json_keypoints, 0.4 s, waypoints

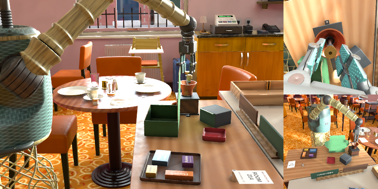R 896 -23 1034, 2 0 -100, 60 -80 2, 37. Base. Camera 18 -1481 1408, 37 88 -29, 92 -39 -2
{"arm": {"points": [893.8, -22.1, 1154.1, 879.0, 0.3, 1033.7, 913.5, -45.5, 1034.6]}, "base": [0.0, 0.0, 0.000]}

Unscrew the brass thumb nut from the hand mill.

{"arm": {"points": [893.9, -22.0, 1153.0, 884.5, -6.7, 1032.8, 908.1, -38.1, 1033.3]}, "base": [-0.1, 0.0, 0.000]}
